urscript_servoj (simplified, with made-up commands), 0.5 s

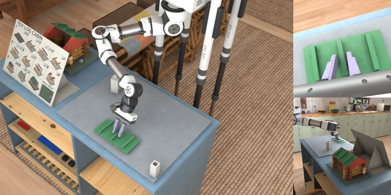R joints 44 83 -102 116 -131 75 80, 762 109 37, 49 1 -87, 0 -100 -1, 24. Torso joints 651. Base. Camera 1571 875 1360, -57 -43 -70, -64 77 5
servoj([0.7751, 1.4437, -1.7878, 2.0293, -2.2881, 1.3016, 1.3930])
rq_move(199)
set_torso([0.651])
set_base([0.000, 0.000, 0.0000])

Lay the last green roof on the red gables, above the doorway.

rq_move(255)
